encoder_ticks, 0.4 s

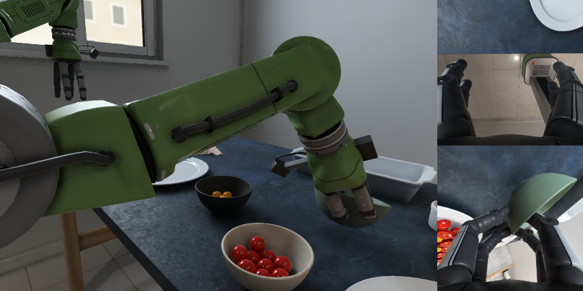R joints 7 15 43 49 151 83 120, 731 -295 991, 58 -15 -80, 74 52 43, 0, tips 20 -6 145, 18 8 146, -18 10 145, -18 -4 144. L joints 31 18 87 11 106 164 163, 503 447 1134, -2 -2 -100, -3 -100 2, 126, tips 18 74 147, 18 -74 147, -18 -74 147, -18 74 147. Torso joints 775. Camera 299 -437 1189, 65 72 -24, 75 -67 3
2125,2214,2542,2604,3764,2997,3416,0,20,-6,145,18,8,146,-18,10,145,-18,-4,144,2400,2256,3041,2175,3254,3916,3906,126,18,74,147,18,-74,147,-18,-74,147,-18,74,147,775

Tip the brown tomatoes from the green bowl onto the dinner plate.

2118,2204,2553,2615,3756,3002,3405,0,18,15,133,18,-24,125,-18,-19,128,-18,22,127,2401,2255,3042,2176,3255,3916,3905,126,18,74,147,18,-74,147,-18,-74,147,-18,74,147,775
